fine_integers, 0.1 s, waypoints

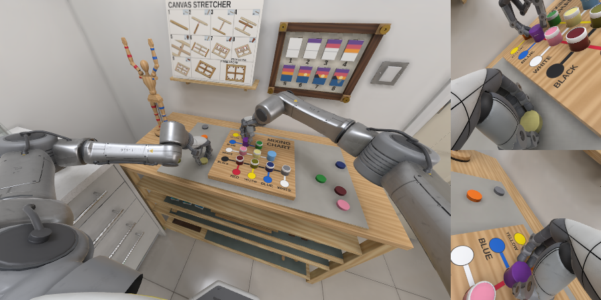R 732 108 74, 2 1 -100, 82 57 2, 31, tips 14 23 134, 26 70 136, 7 71 135, -11 46 60. L 579 270 28, 2 0 -100, -96 27 -2, 32, tips 14 -24 134, 26 -72 135, 7 -72 135, -11 -44 66. Base. Camera 135 27 531, 71 22 -67, 30 -95 0
73246,10762,7360,14494,27731,312,3123,1400,2288,13428,2640,6990,13578,674,7071,13516,-1080,4619,6014,57909,27027,2847,-18938,24881,-251,3152,1424,-2434,13424,2557,-7228,13535,683,-7185,13519,-1073,-4369,6641,0,0,0

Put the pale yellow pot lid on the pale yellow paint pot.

73214,10816,7335,14492,27732,303,3344,1398,2227,13481,2633,7076,13582,671,7159,13505,-1076,4536,6080,57926,26999,2649,-18926,24880,-245,1667,1503,-3716,13147,2484,-6805,13448,677,-6720,13373,-1071,-4462,6246,-22,-32,-1
